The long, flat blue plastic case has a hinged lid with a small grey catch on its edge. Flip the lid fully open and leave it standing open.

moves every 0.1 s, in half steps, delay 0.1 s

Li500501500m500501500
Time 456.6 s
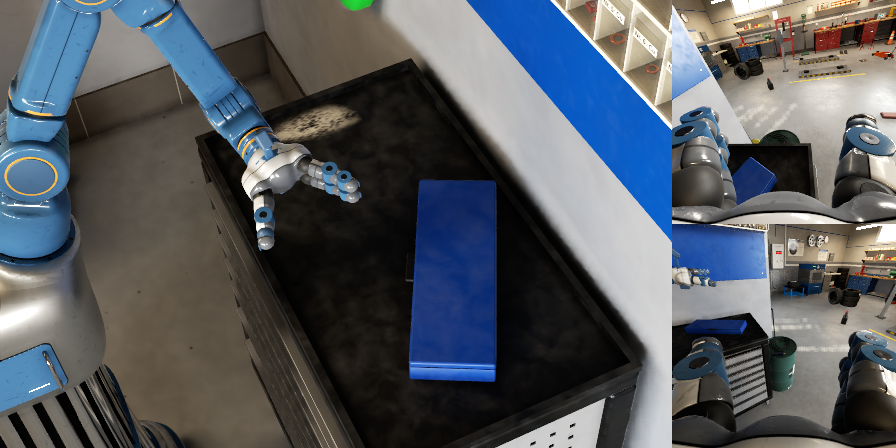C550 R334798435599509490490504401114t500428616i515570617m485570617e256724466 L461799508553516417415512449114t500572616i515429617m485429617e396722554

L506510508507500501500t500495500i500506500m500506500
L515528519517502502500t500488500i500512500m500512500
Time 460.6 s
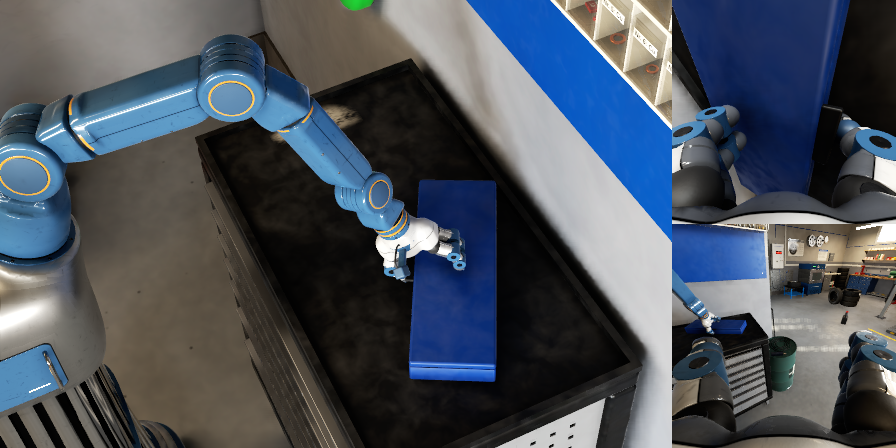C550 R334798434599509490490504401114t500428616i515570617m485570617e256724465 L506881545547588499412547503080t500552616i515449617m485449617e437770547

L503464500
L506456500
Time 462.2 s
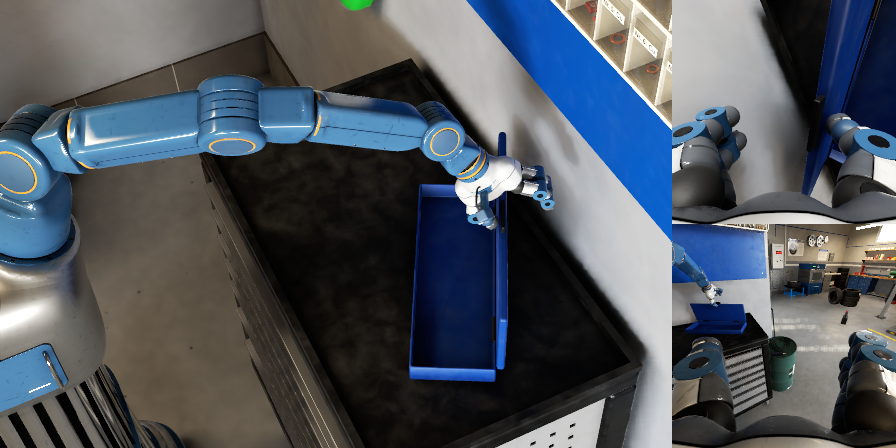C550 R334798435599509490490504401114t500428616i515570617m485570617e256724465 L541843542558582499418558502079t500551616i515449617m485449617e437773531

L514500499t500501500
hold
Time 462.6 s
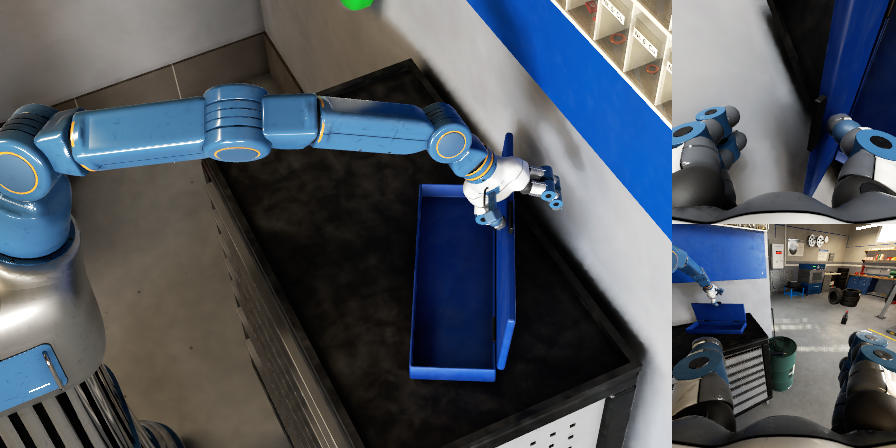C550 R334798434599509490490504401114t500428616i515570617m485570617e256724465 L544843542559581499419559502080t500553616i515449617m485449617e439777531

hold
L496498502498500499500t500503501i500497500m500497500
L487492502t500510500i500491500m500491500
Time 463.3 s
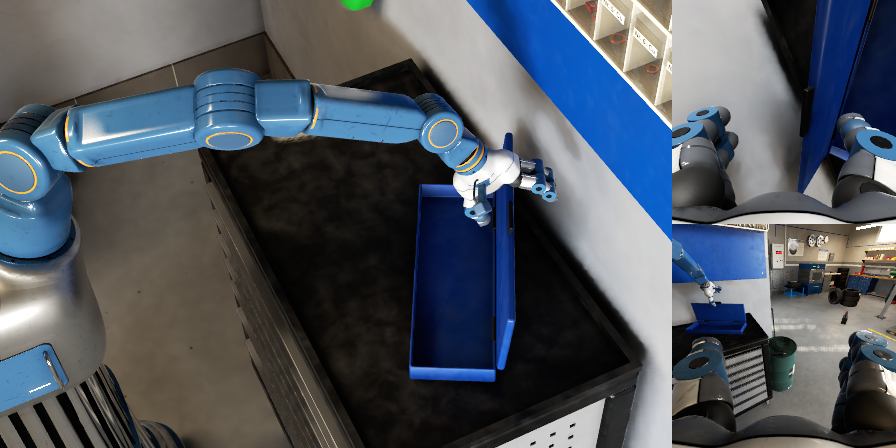C550 R334798435599509490490504401114t500428616i515570617m485570617e256724465 L538838543556583498417556503105t500566616i515438618m485438618e436768530

L438444507500500521500t500502500i500496500m500496500
L440448508500498524500
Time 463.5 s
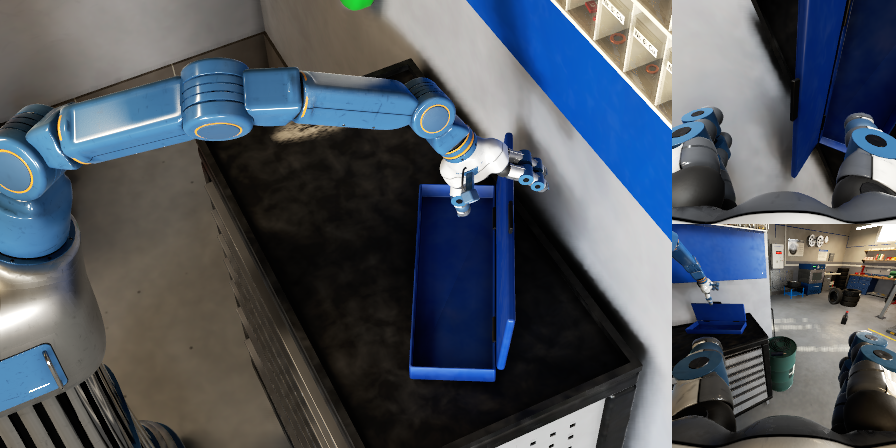C550 R334798434599509490490504401114t500428616i515570617m485570617e256724465 L532832543550587498413550503114t500570616i515433618m485433618e433761529

L449458506501498520500
L462468504501500514500t500501500
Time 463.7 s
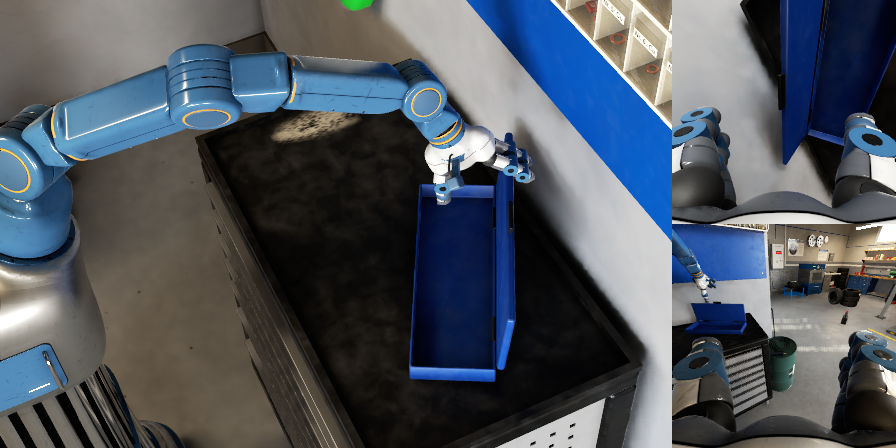C550 R334798434599509490490504401114t500428616i515570617m485570617e256724465 L525826544542591498409542502114t500571616i515430618m485430618e430755528

L477482502
L493494502
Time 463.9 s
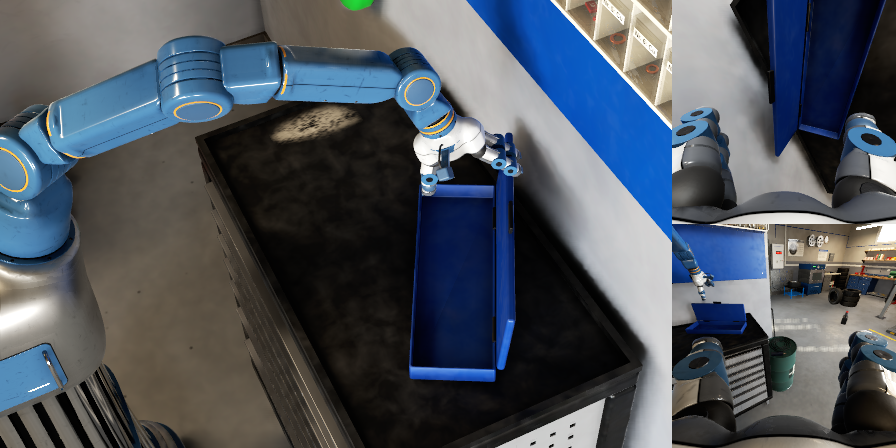C550 R334798435599509490490504401114t500428616i515570617m485570617e256724465 L521823544538593499407538502114t500572616i515430618m485430618e428752528

hold
hold
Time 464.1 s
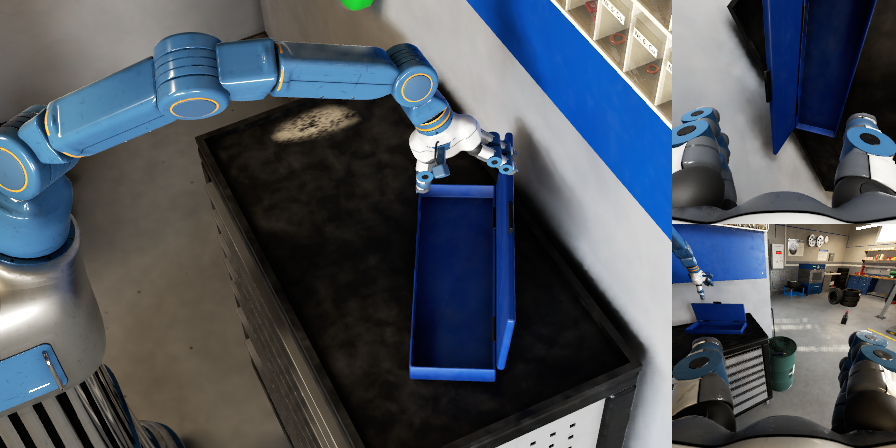C550 R334798434599509490490504401114t500428616i515570617m485570617e256724465 L520822544537593499407537502114t500572616i515430618m485430618e427751528

hold
hold
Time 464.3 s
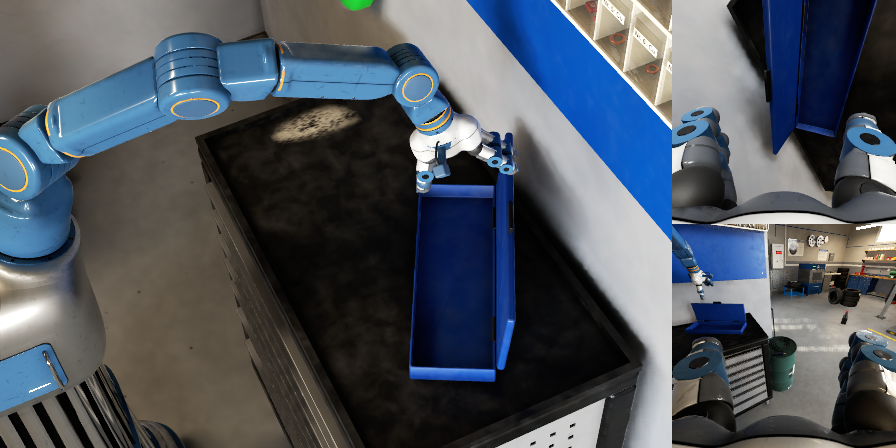C550 R334798435599509490490504401114t500428616i515570617m485570617e256724465 L520822544537593499407537502114t500572616i515430618m485430618e427751528

hold
hold
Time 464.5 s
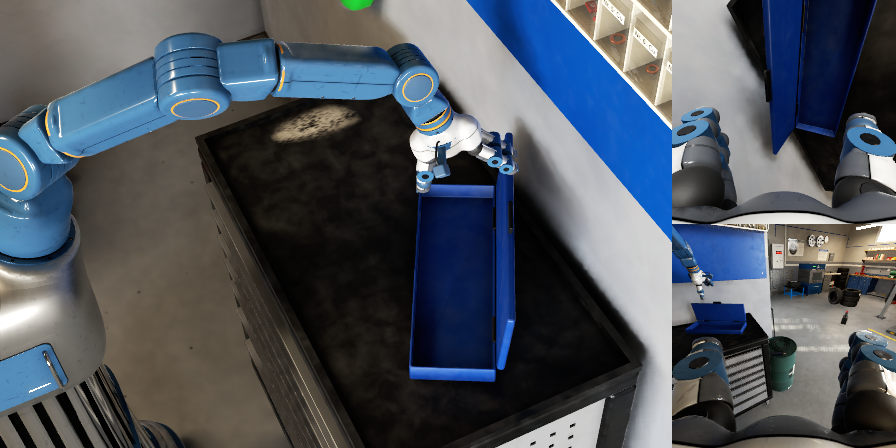C550 R334798434599509490490504401114t500428616i515570617m485570617e256724465 L520822544537593499407537502114t500572616i515430618m485430618e427751528

hold
hold
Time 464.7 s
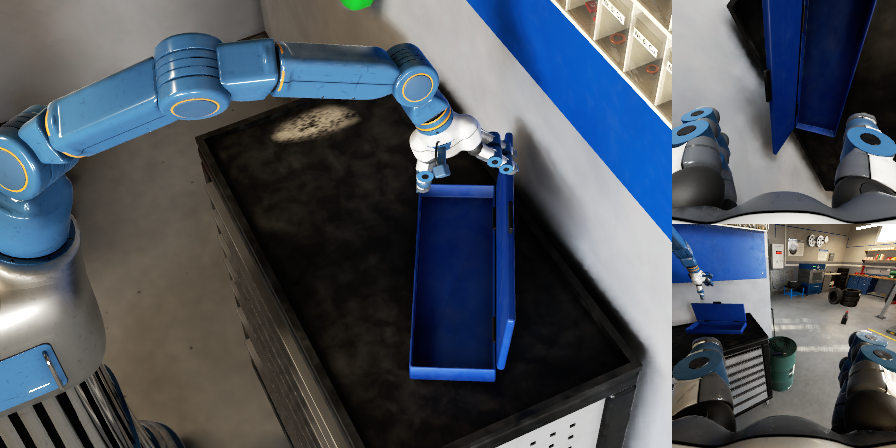C550 R334798434599509490490504401114t500428616i515570617m485570617e256724465 L520822544537593499407537502114t500572616i515430618m485430618e427751528

hold
hold
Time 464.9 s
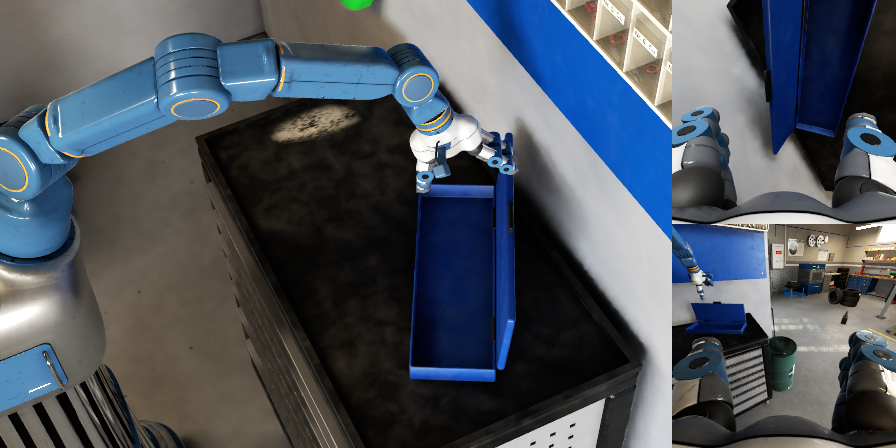C550 R334798435599509490490504401114t500428616i515570617m485570617e256724465 L520822544537593499407537502114t500572616i515430618m485430618e427751528

done
